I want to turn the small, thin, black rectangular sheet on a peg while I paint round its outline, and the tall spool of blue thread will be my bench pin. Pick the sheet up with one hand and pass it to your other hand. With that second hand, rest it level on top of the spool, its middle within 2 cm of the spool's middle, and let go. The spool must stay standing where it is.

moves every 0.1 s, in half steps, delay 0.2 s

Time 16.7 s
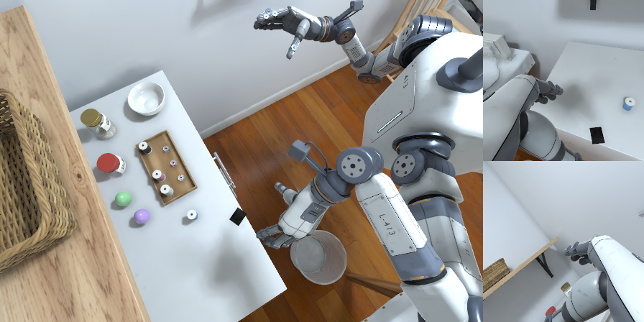C571 R521623376430501429433466566096t515488623i521606624m504606625r487607622l472604602e618682397 L516636266460589520536495593096t515512623i521394624m504394625r487393622l472396602e575598220

hold
Lt507496501i500497499m500499500
Lt537474501i501491496m500491499r500496499
Lt558443487i503475486m500478495r499487495l497496497
Lt551418467i505469479m500461482r497472485l494491493
Lt512411453i505470475m500464479r496469480l490484486
Lt487436462m501480487r496478484l491484485
Lt480466479i501496496m501493493r498491492l494492492
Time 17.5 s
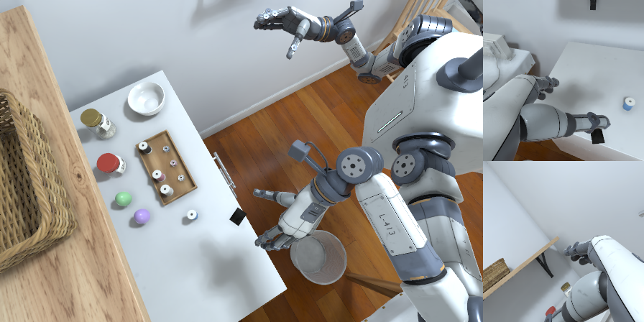C571 R521623376430501429433466566096t515488623i521606624m504606625r487607622l472604602e618682397 L516636266460589520536495593075t573462613i524373613m504371620r486379616l470394601e575598220

Lt489490494i499502502m500501500l497497497
Lt495506506i493525519m499525515r500509508l499501500
Lt492521512i490559528m499572516r502552520l502523512
Lt482535512i492580521m501599482r506592498l510563506
Lt471544501i497566507m503578455r507588459l515575477
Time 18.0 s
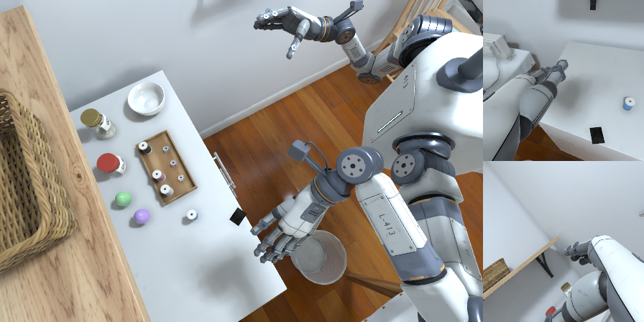C571 R521623376430501429433466566096t515488623i521606624m504606625r487607622l472604602e618682397 L516636266459589520536495593025t559400577i524365606m504355609r483360602l461382591e575598220

Lt472537494i500536498m502536454r504550447l512553456
hold
Lt490511495i500503499l503502484
Lt497502498i501503499r500500496l501500495
Rm500498500 Lt497502498i501505499r500500498
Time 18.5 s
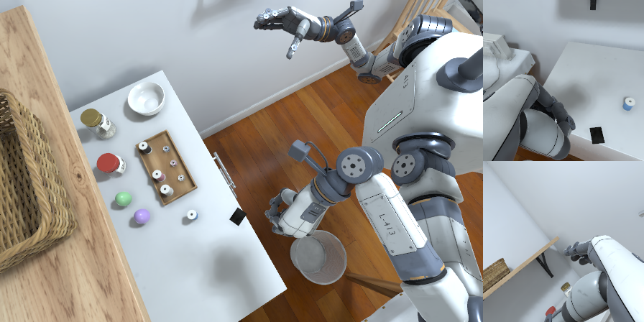C571 R521623376430501429433466566096t515488623i521606624m504606625r487607622l472604602e618682397 L516636266460589520535495593000t526452584i516446626m506456576r490460570l477462564e575598220

Ri498500500m500481499r500489501l500498501
Ri496500500m500456485r500458494l502476507 Li500503499
Ri495500500m502444462r502436467l506446496
Rm502457456r503448447l507438468
Ri498500500m502481468r502475456l504461454
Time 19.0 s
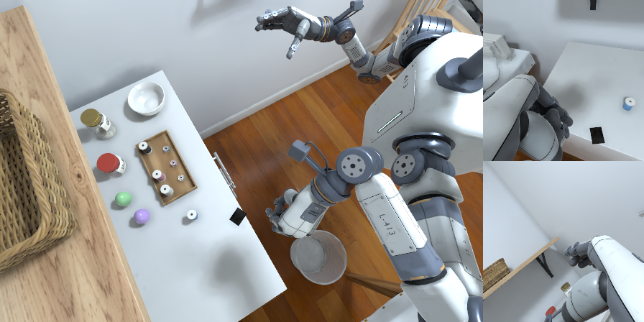C571 R521623376430501429433466566092t515488623i519606624m504585623r487592623l472598605e618682397 L516636266460589520536495593000t521455580i517452625m506457575r490460566l478462560e575598220

Rl502488462
Rm500499494
Rt500501500i499499500m500500495r500501495l501500494
R494502492503500497500t500511501i499489501 L492502498498504501500
R482508481506500491500t500512501 L480504497495508503500
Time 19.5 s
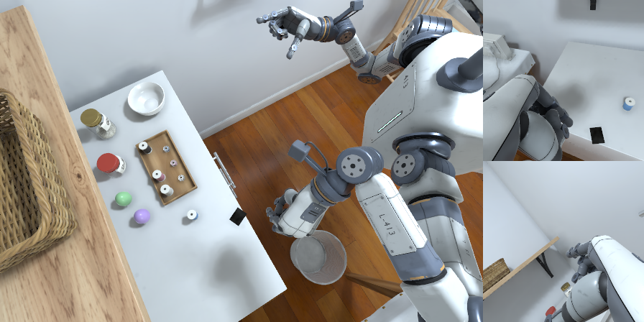C571 R521623376430501429433466566071t515488623i516605624m506543578r490539571l479539562e618682397 L516636266460589520536495593000t521456580i517453624m506457575r490460566l478462560e575598220

R466516464510500484500t500514499i500485496 L465512493493516504500
R452522448514500477500t500512494i500487489 L453520491490524506500e498530491
R442524437518500472500t500513486i501486483 L447530490487528509500
R439526434519502468500t500511484i500495491e401480490 L445540489487530511500
R438528432521502468500t500504491i501497493e401466505 L451550491487532511500
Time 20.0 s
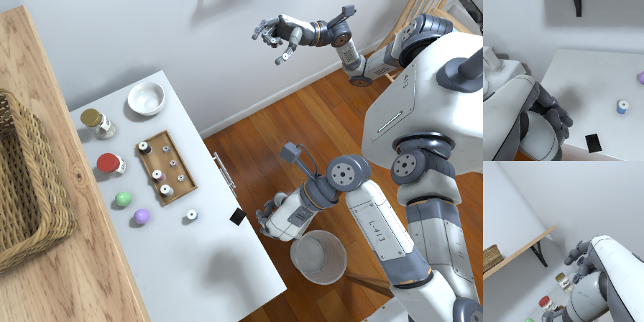C571 R514627369431514429429469563045t515505623i515586621m506544574r490540567l479539559e606683394 L508638265459589521546501589000t521456580i517453624m506457575r490460566l478462560e574602219

R436530431521500468500t500501497i500499500e401452515 L460560494485532510500
R438530432521500468500t500504500i501495499m500500499r500500498l500500499e402440517 L470566496485532510500
R436530431521502468500t500501499i499500500m501500500r500500499l500501500e403426513 L479568501485532510500
R436528431519502468500t500505499i500496499m500500499r500500499l500500499e406416504 L489570503487532511500
R436528431519500468500t501508498i501493497m500500497r500500497l500501498e411410491 L496574507487532509500
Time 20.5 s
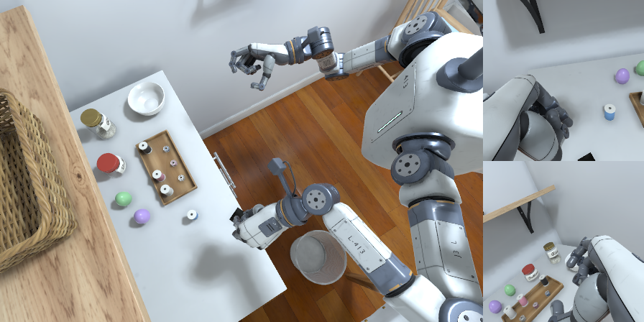C571 R497636350439547436422480559031t516514609i516578610m506544574r490540566l479539559e579672394 L496653263458588521569517570000t521456580i517453624m506457575r490460566l478462560e576603218

R436530431521500468500t501510498i502490497l501500497e418410472 L501578511485532508500
R437530433519500468500t500497499i500504499m500500501r500500501l500500501e432422446 L507580514487530509500
R442526439516500471500m500500503r500500502l500500502e448436432 L508578515490526508500
R451524443514500477500l500500502e461438438 L509572513493520504500
R464518457511500482500r500500501l500500501e471438455 L506556508495512503500
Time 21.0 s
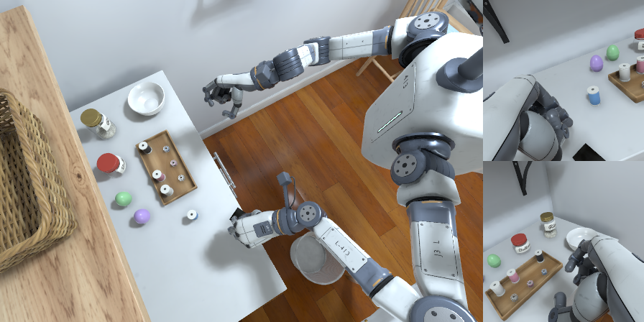C571 R480645332456574448419492558018t516523607i517570607m506544572r490540563l479539557e556650388 L494673265456587522584531544000t521456580i517453624m506457575r490460566l478462560e573608218

R473512470506500487500e479446470 L503540503498506501500
R484508481503498490500e489468480 L502524501
R494504490e496488491 L500510500
R501500498500500500500
hold
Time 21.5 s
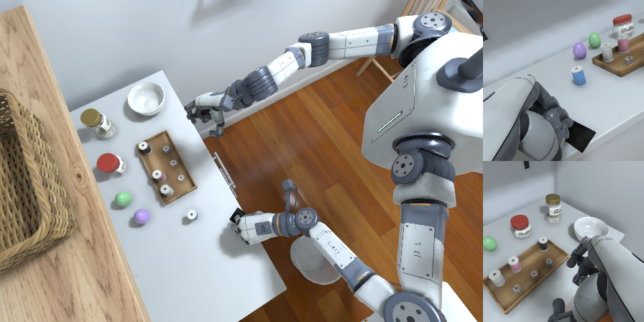C571 R471650323469584456418500558030t516516607i516578607m506544574r490540566l478539559e549635377 L495686267456587524587535534000t521456580i517453624m506457575r490460566l478462560e570617218

R500502500
L494508500
L485518500
L477528502
L472536503
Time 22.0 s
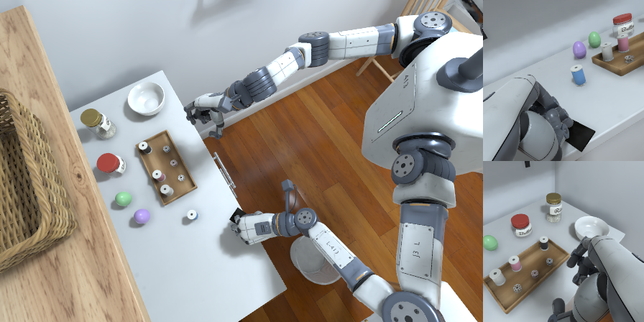C571 R471650322469584456418500558030t516516607i516578607m506544574r490540566l478539559e549635377 L494687267456587523587535534000t521456580i517453624m506457575r490460566l478462560e570618218

L475534502498500501500
L483536502
L489540501
hold
Li499493503
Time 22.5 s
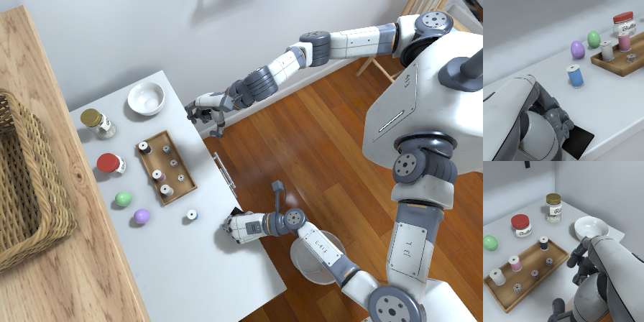C571 R471649322469584456418500558030t516516607i516578607m506544574r490540566l478539559e549635377 L487691268453585523586538534000t521456580i518458622m506457575r490460566l478462560e568626219

hold
Li499494502
Li499495502
hold
Li499497501
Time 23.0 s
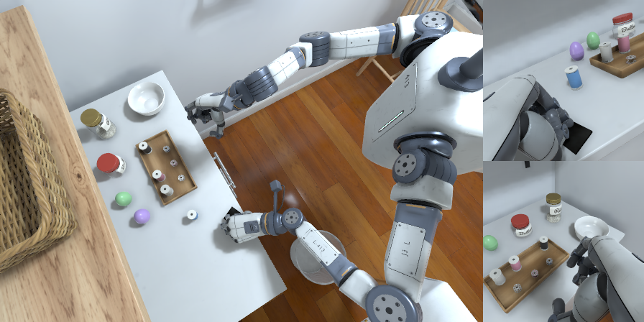C571 R471650322469584456418500558030t516516607i516578607m506544574r490540566l478539559e549635377 L487692268453585523586538534000t521456580i518452625m506457575r490460566l478462560e567627219

Li499500500
Li499503499
Li500505498
Li500506498
Li501508498
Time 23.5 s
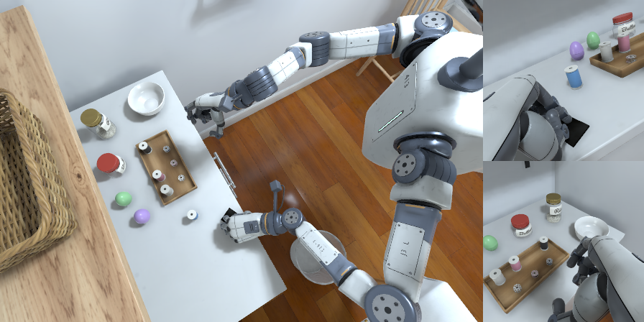C571 R471650322469584456418500558030t516516607i516578607m506544574r490540566l478539559e549635377 L486692268453585523586539533000t521456580i516445626m506457575r490460566l478462560e567628220

L501540496501500490500i501511497
L491548495501500488500
L485554496502498486500i501506498
L488562499502500484500i500502499
L496506499500500500500i499498501
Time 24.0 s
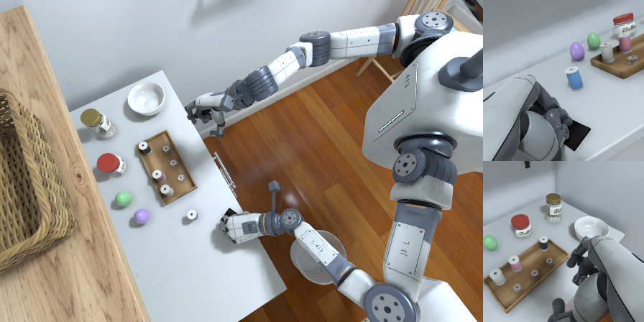C571 R472649322469584456418500558030t516516607i516578607m506544574r490540566l478539559e549635377 L485692267452585522586539534000t521456580i517453624m506457575r490460566l478462560e567629220

Li499496501
hold
Li499500500
Li499500500
L499506502501500496500
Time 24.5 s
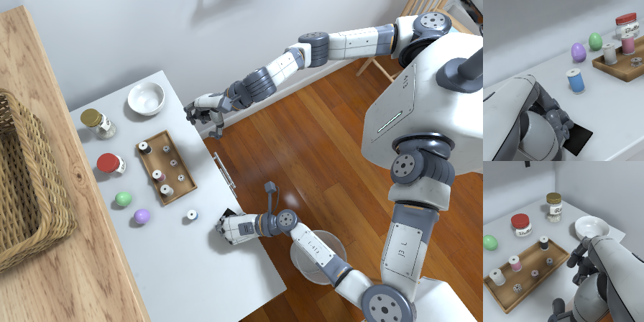C571 R471650322469584456418500558030t516516607i516578607m506544574r490540566l478539559e549635377 L483692267452585522586539534000t521456580i518455624m506457575r490460566l478462560e567629220

L494506509502500494500i499499500
L484506521502502492500i499498501
L477506533
L473506547501500496500
L471506561i499498501
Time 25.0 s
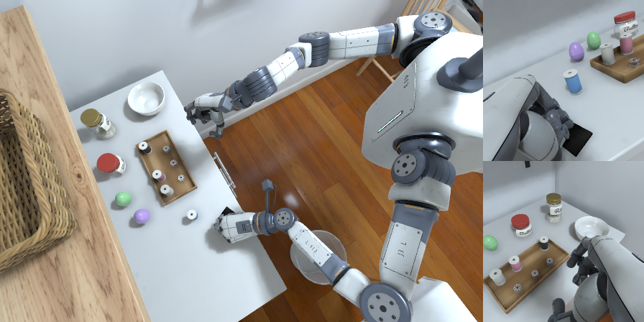C571 R471650322469584456418500558030t516516607i516578607m506544574r490540566l478539559e549635377 L481691269455586523587536534000t521456580i518455624m506457575r490460566l478462560e566631221

L469506570
L469506577
L471506579
L471506577
L472506575
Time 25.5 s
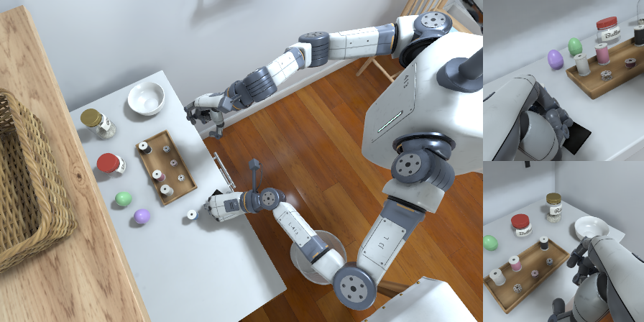C571 R471650322469584456418500558030t516516607i516578607m506544574r490540566l478539559e549635377 L473691285457587524587534534000t521456580i517452625m506457575r490460566l478462560e558645229

L475506570
L477506562
L480506553
L482506543
L487506532
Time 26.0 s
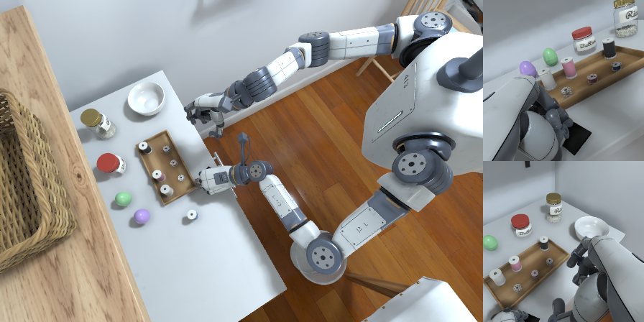C571 R471650322469584456418500558030t516516607i516578607m506544574r490540566l478539559e549635377 L466691304457587524588534534000t521456580i517452625m506457575r490460566l478462560e548656245

L490506522
L495506511500500500500
hold
hold
L501486498501502498500
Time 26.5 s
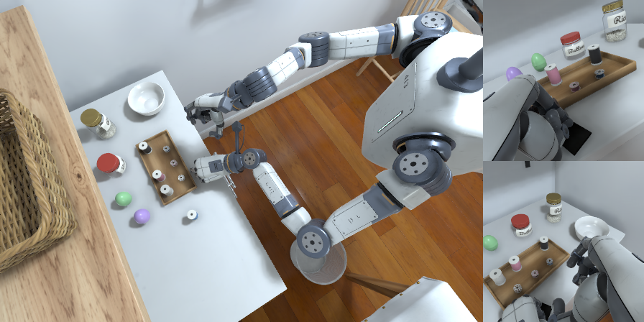C571 R471650322469584456418500558030t516516607i516578607m506544574r490540566l478539559e549635377 L462691311457587524587534534000t521456580i517452624m506457575r490460566l478462560e544658252

L499470496501506496500
L496460491506516493500i500499500
L495466486509526490500
L494474484512530487500
R500502500 L494484484512532485500i500498501
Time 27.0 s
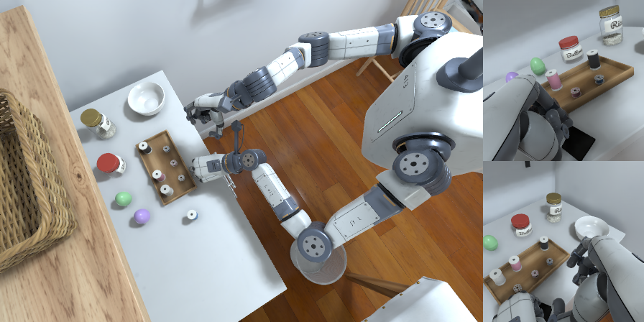C571 R471650322469584456418500558030t516516607i516578607m506544574r490540566l478539559e549635377 L462686311461588528590531529000t521456580i517453624m506457575r490460566l478462560e544655249

R499516498e501500504 L494490482512532485500i500498501
R497532495e498496506 L494492482512532487500
R494552492500502500500e500498506 L493492481512532487500
R492568490e501500504 L492492483512530485500
R491582487500502500500e501502498 L492490483512530485500
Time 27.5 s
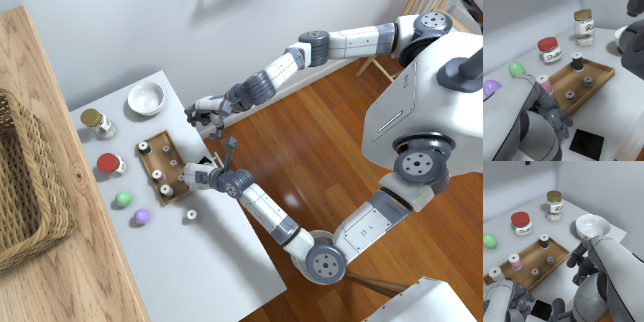C571 R471653322469584456418500558030t516516607i516578607m506544574r490540566l478539559e549635377 L462682307484587546598517503000t521456580i518452625m506457575r490460566l478462560e544644240

R491586487500502500500e499502489 L492492485510532484500
R490586485500502500500e501506480 L493492488510532484500
R490580485500502500500e502518468 L496492491512532487500
R490568485500502500500e505524464 L496494491511528489500
R490554485 L498494493509524490500
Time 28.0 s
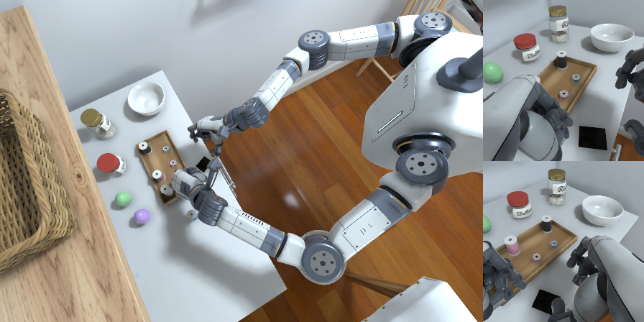C571 R468675318468584457420500559030t516516607i516578607m506544574r490540566l478539559e549635375 L461679303511582556597504475000t521456580i518452625m506457575r490460566l478462560e540641243

R491538487 L497496495506518493500
R494526490 L499498496503512495500
R497514495
L500500500
hold
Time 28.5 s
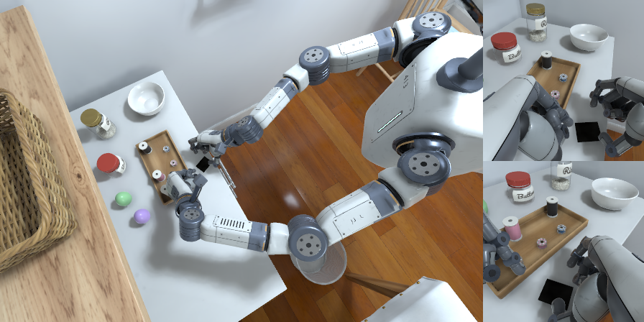C571 R465689315468585457420500560030t516516607i516578607m506544574r490540566l478539559e551640366 L461677302529576559590500456000t521456580i518452625m506457575r490460566l478462560e533640253

hold
hold
Lt500500508i498491502
Lt499507527i497473504
Lt496530542i497459503
Lt495553535i499451498l501499500
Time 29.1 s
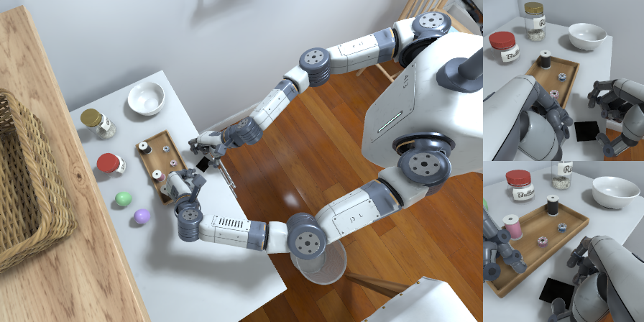C571 R465689314468584457420500560030t516516607i516578607m506544574r490540566l478539559e551641366 L461677302529576558589500455000t521456584i517449625m506457575r490460566l478462560e533640253

Lt496549517
Lt498529501i500479495
Lt499511497
hold
hold
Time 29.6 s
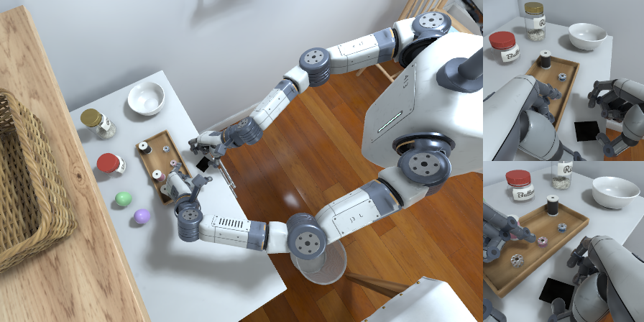C571 R465689314468584457420500560030t516516607i516578607m506544574r490540566l478539559e551641366 L461677302529576558589500455067t515509624i515397625m506457575r490460566l478461560e533640253

hold
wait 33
R500504500
R501510498
R501512498
R500512500
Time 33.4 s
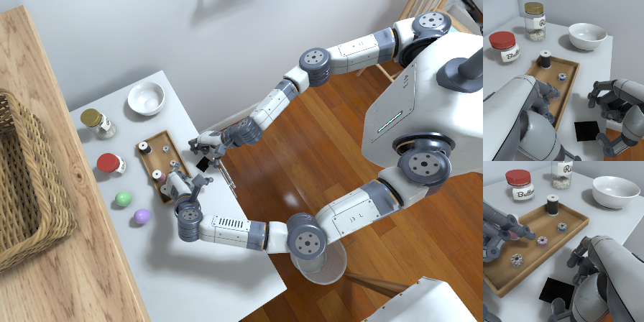C571 R465690314468584457420500560030t516516607i516578607m506544574r490540566l478539559e551641366 L461677302529576558589500455071t515512623i515395624m506457575r490460566l478461560e533640253

R501510498
R502510499
R502510499
R502512501
R501512498
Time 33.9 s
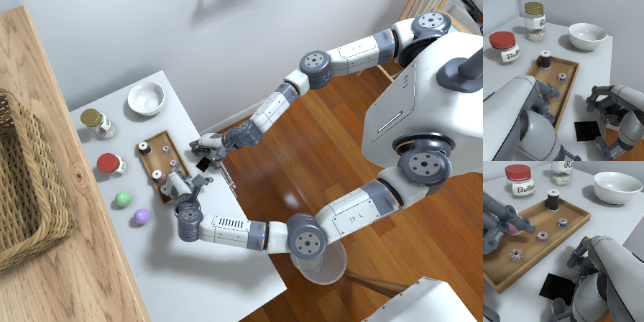C571 R466693314468585457420500560030t516516607i516578607m506544574r490540566l478539559e551642365 L461677302529576558590500455071t515512623i515395624m506457575r490460566l478461560e533640253

R500512500
R500510500
R500510500
R500508500
R500508500
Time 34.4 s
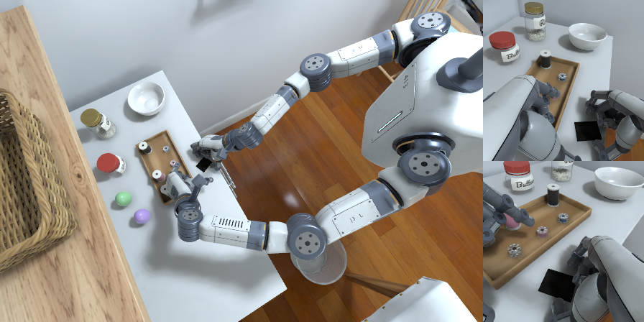C571 R466696314468584457420500560030t516516607i516578607m506544574r490540566l478539559e552644364 L461677302529576558590500455071t515512623i515395624m506457575r490460566l478461560e533640253

R500510500
R500500500
hold
hold
hold
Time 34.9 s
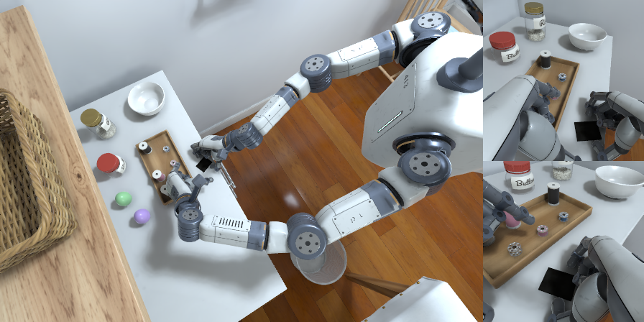C571 R466696314468584457420500560030t516516607i516578607m506544574r490540566l478539559e552644363 L461677302529576558590500455071t515512623i515395624m506457575r490460566l478461560e533640253

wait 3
Rt500501499i500497500
Rt500504499i500495500
R500502500t500505499
Rt501505500i501495500
Ri501495500
Ri501495500
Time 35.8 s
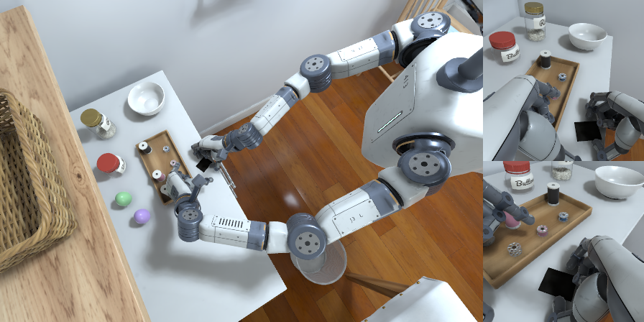C571 R466696314468585457420500560025t516519606i516574607m506544574r490540566l478539559e552644363 L461677302529576558589500455071t515512623i515395624m506457575r490460566l478461560e533640253

R500502500t500502500i500495500
Ri500495500
Ri500498499
R500504500t500505498i501496498m500500497r500500498l501500498
Rt500508497i501493496r500500497
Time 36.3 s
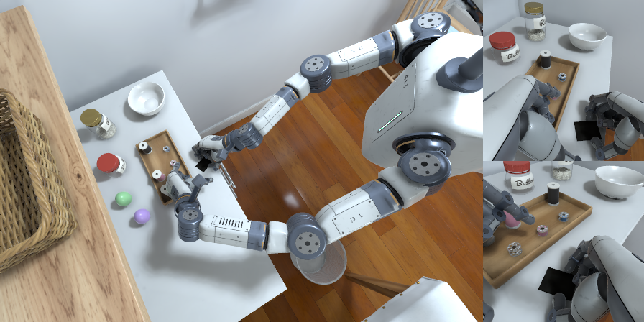C571 R466696314468584457420500560019t517522607i517568608m506544574r490540566l478539559e552644363 L461677302529576558590500455071t515512623i515395624m506457575r490460566l478461560e533640253

Rm500500497l501501497
Rt499508498i501490497m500500497r500500497
Rm500500497r500500497l501500498
Rm500500497l500500498
Rm500500497r500500497l500500498
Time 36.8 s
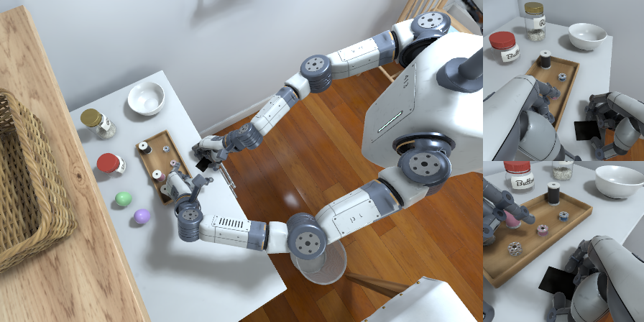C571 R466697314468584457420500560019t518523607i517569608m506544570r490540562l479540556e552644363 L461677302529576558590500455071t515512623i515395624m506457575r490460566l478461560e533640253

hold
Rm500500497r500501497l500501498
hold
Rm500500497r500501498l500501498
hold
hold
Rm500501499r500501499l500501499
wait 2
Ri502490496r499501499
hold
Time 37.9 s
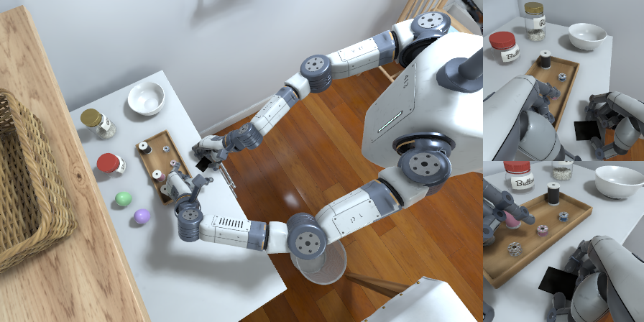C571 R466696314468584457420500560019t518523607i517569608m506545563r490542557l478542551e552644363 L461677302529576558589500455071t515512623i515395624m506457575r490460566l478461560e533640253

R500498500 L499500502t500484501i500512501
R500488500 L500500506t500482499
R499472502498496499500t499507497i501492497r500501500 L501500511t500484497i500512501
R497456503498488501500t500505498i501494498 L503498513i500506499
R497452505497484503500t500504498i501495498 L502498515i500505496
R497458503498482501500m500500501r500500501l501499501 L501498513502500501500t501494503i501509501m500500498r500500499l501500499
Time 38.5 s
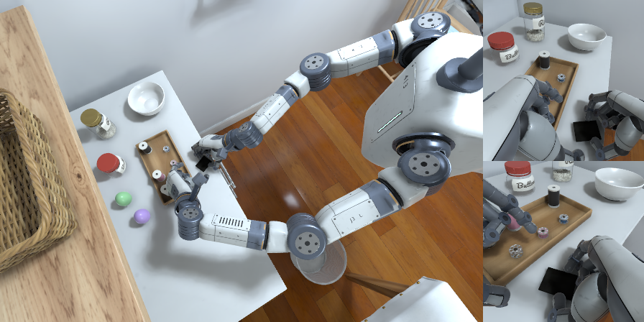C571 R466694314469584456419501559019t517523607i517569608m506545563r490543556l478542551e552643365 L461677303529576558590500455048t515495622i515407625m506457575r490460566l478461560e533640253

R497468503498482501500 L501500511t500500499i500502496m500500499r501500500l501500500
R497476503498486501500i500495498 L502500509t501501499r500500501
R498486501498492499500 L500500506m500500501r500500501
Lt499502499i500498499
R500500500
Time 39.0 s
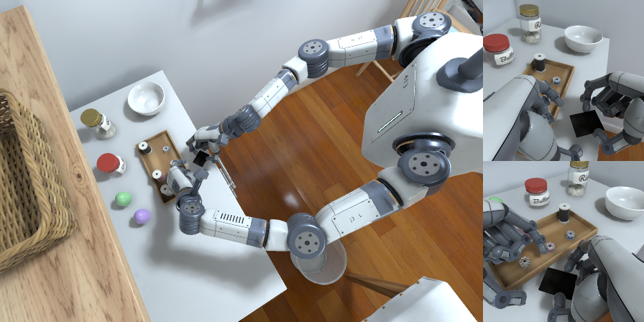C571 R465684315474583450411500546019t517523607i518569608m506545564r490543557l478541552e550640373 L461676306529575559589500455041t515492621i515415622m506457574r490460566l479461559e533641253

hold
hold
hold
L506506510t501498497i500504494
L509514519502500501500t500495492i500505492
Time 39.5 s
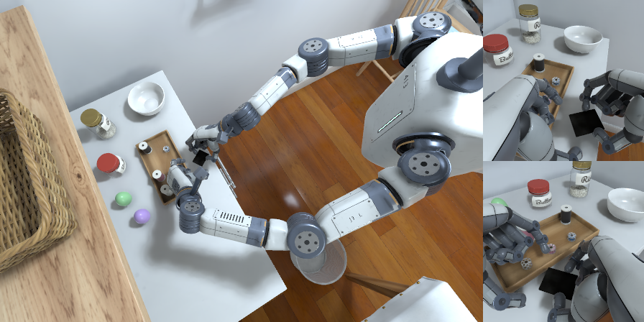C571 R465683315475583450411501545019t517523607i517569608m506545564r490543557l478541552e550640374 L461676307529575559589500455043t515494620i515413621m506457574r490460566l479461560e533641253

L510518523504502501500t500495492
L511518528504502499500t500495492i501504492
L510518523t501495493i501505494
L508512517502502501500t501495495i501505496
L504508507t501496497i500504499
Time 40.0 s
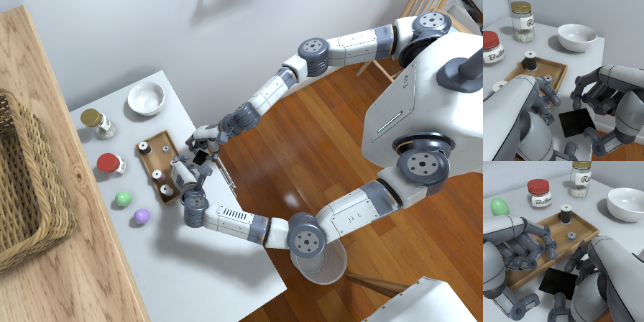C571 R465683315475583450411501545019t517523607i517569608m506545564r490543557l478541552e550640374 L463680312530574560589501455035t515488611i515419612m506457574r490460566l479461560e534644254

L501502502t501495499i501505500
Lt501495500i501505500
Li501505500
Lt500497500i500505500
Lt500498500i500505500
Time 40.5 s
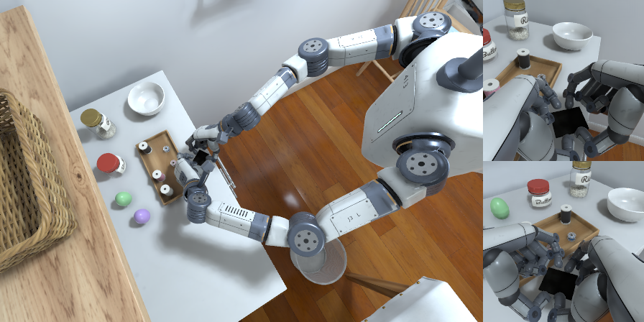C571 R465683315475583450411501545019t517523607i517569608m506545564r490543557l478541552e550640374 L464682314530574561589501454023t516480606i517427608m506457574r490460566l479461560e535645254

Li500505500
Lt500502499i500502499
Lt500498499i501504498m500500498r500500498l500500498
Lt500494498i501507497m500500497r500500497
Li501507497m500500497l501500497
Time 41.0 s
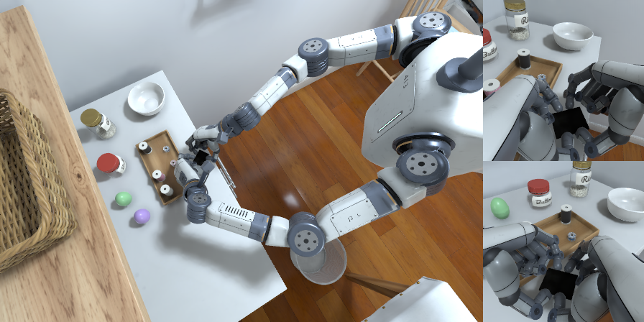C571 R465683315475583450411501545019t517523607i517569608m506545564r490543557l478541552e550640374 L464681314530574561589501454019t517478607i517431608m506457574r490460566l479461560e535645254

Lt500497499i501506498m500500497r500500497
Lt500500499i501504498m500500497r500500497l501500497
Lm500500497r500500497
Lm500500497r500500497l500500498
Li500503499m500500497l500499498
